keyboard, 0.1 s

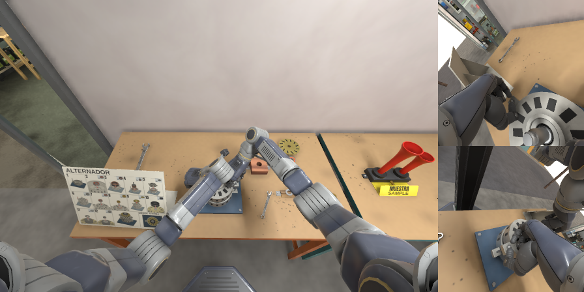R 69 692 365, 1 100 -1, -76 0 -65, 4, tips 18 33 106, 18 61 108, 6 43 74, -10 40 66, -21 39 60. L -92 691 363, 0 100 0, 91 0 -42, 4, tips 18 -33 106, 18 -61 108, 7 -43 74, -10 -40 66, -21 -39 59. Base. Head 0 50. Camera 811, 0 77 64, 100 0 0

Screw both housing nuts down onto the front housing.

R> x4 index 0 -2 0 L> w1 x4 index 0 2 0
